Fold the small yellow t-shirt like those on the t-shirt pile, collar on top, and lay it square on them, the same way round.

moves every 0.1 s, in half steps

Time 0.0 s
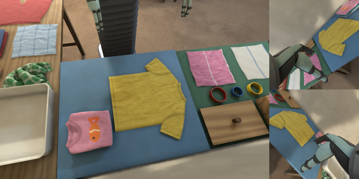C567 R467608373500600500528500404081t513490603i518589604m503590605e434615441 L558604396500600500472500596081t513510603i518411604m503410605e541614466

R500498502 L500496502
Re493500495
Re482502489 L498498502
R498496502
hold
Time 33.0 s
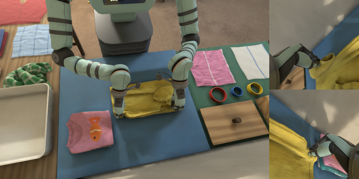C567 R493661284502599486487487402000t513533606i517543606m504541606e427631342 L553648290502599486478514596000t513469605i520460605m504460606e582636377

R497496512494480500500 L495492530494508498500
R498496508498488500500 L495496520
R498496504500496500500 L498496508500502500500
hold
L500498500
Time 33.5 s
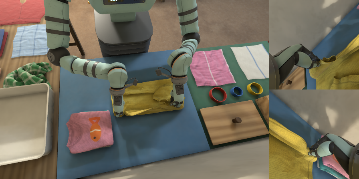C567 R493661285503599485495485401000t512533606i517543606m504541606e423630342 L552647293502599484481516597000t513469605i520460605m504460606e584637381

hold
hold
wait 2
R498498506496490502500 L497496516498504498500
R497496512494482502500 L495496530494508498500
R497496514494478502500 L492496534494508498500
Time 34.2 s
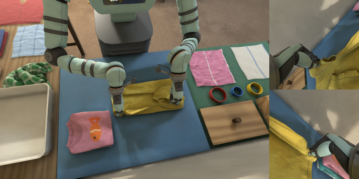C567 R493661286504598482503482402000t512533606i517543606m504541606e420629342 L552647297503598482484518597000t513469605i520460605m504460606e585638384

R495496514494478504500e470482493 L494498532494508498500e521502525
R495496512494480504500e470482491 L494500532494508498500
R497498512494480504500 L494504532494508498500
R497500512494480502500 L495506530496508498500
R498500510494480502500 L495506528496508498500
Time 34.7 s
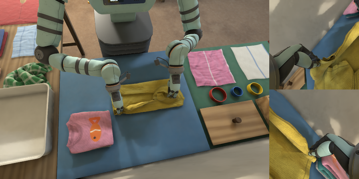C567 R492661289505597477523476406000t512533606i517542606m504541606e413626341 L550649305504597477492523597000t513469605i520460605m504460606e590639391

R498500510494482504500 L495508528496508498500
R498500510494482504500 L495508528496508498500
R498502510496484504500 L497512526496506498500
R498502510496486504500 L497514524496506498500
R498502510496486502500 L495514522496506498500
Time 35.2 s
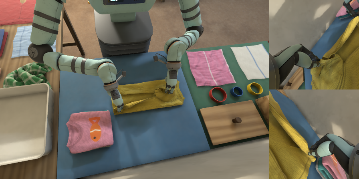C567 R491662291505596472538473412000t512533606i517542606m504541606e408623341 L549652312504596473499527596000t513469605i520460605m504460606e593640399

R498502508496486502500 L495516522496506498500
R498504508496488502500 L495518520496504498500
R498504508498490502500 L497520518498504498500
R498504506498492502500 L497520514498504498500
R498506504498494502500 L497522514e507496514
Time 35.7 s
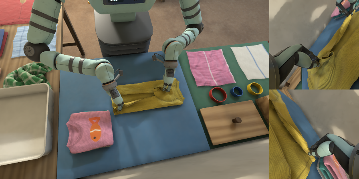C567 R491664292506595470547471417000t512533606i517542606m504541606e405621341 L548658316505595470504530595000t513469605i520460605m504460606e594640406

R498508504 L499526512
R500506504 L500528508
R500504504500498500500 L498518506
hold
hold
hold
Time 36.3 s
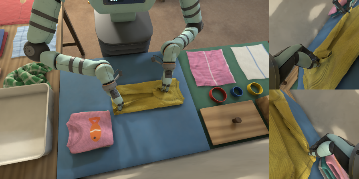C567 R491665293506595470549471418000t512533606i517542606m504541606e404622342 L548663317505595470503530595000t513469605i520460605m504460606e595640409

R498496504504504500500t502519493i499489495m500495497 L500496502504500500500t502482493i497510495m500505497
R498496504508506500500t501507497i500499499m499504499 L500494504508502500500t501492497i498500499m499496499
R498496504510506501500t501494499i501511501m499513500 L500494506510502502500t500505499i498488501m499485501
R498496506512506501500t501488499i501514500m500511499e504492490 L500496506510500502500t500510499i498484501m500488500
R498496508512506501500t501486499i501516500m500513500 L498496506512500503500t500512500i499483500m500487500
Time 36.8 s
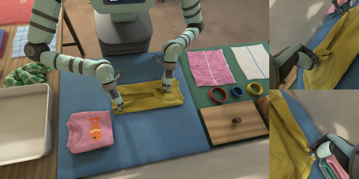C567 R490665294504597477545478413008t513529605i518550606m503550605e405621341 L548663318503597477504523597009t513471604i519451606m503449606e595640407

R498494508510504501500t500491500i500508499m500507500 L498496508512500501500t500508500i498491500m500494499
R496494508510504501500t500497500i500502499 L500494508512500501500t500503500
R496496508512506503500 L499494510512500503500i499501500
R496496508514506503500i500499500 L497496512512500503500i500501500
R496496510514504503500 L497496512512500503500
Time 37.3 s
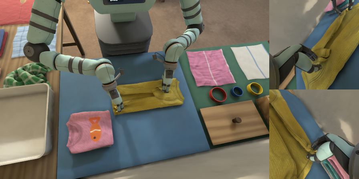C567 R490665296502599488541488409024t513521604i518557605m503557605e406620340 L548663321502599488504512599023t513479604i517443605m503443605e595640405

R493498512516504503500 L499496514514500503500
R493496514518506503500 L499496518516500503500
R493496514518506503500 L497496520516502503500
R493496516518504503500 L497496520514502501500
R493496516516504503500 L499496520514502501500
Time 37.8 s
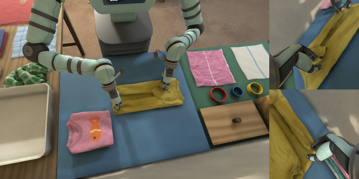C567 R488665300500600504537504407023t513521604i518557605m503557605e406618338 L547663326499600502504498600023t513479604i518443606m503443605e595639403

R493496516516504503500 L499496520514502503500
R493498518514504503500 L499498518512504503500
R493498516512504503500 L499498516512504503500
R493496516508502502500 L499496514508504502500
R495496516504500502500 L501496510504504502500
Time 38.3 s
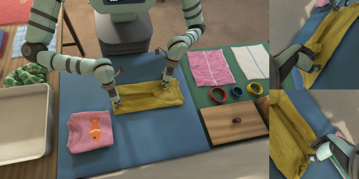C567 R486665304498599516533516407023t513521604i518557605m503557605e406617337 L547662330497599512508488599023t513479604i518443606m503443605e596638402

R497494516 L504494508502504500500
R499490516500498500500 L506490506500506500500
R499486516500496498500 L508486506498508500500
R499480516498494498500 L510482506498510502500
R501474516496492498500 L514478507498512502500
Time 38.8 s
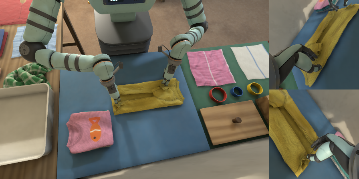C567 R486662308498599516536516408023t513521604i518557605m503557605e405617338 L549660332497599513514488598023t513479604i518443606m503443605e599636403

R505470516494490498500 L516474507496514502500
R505468516494488498500 L518470507494516500500
R505464516492486498500 L520466507494518500500
R505460516490486496500 L522464509492518500500
R505458516490484496500 L524464509490518499500
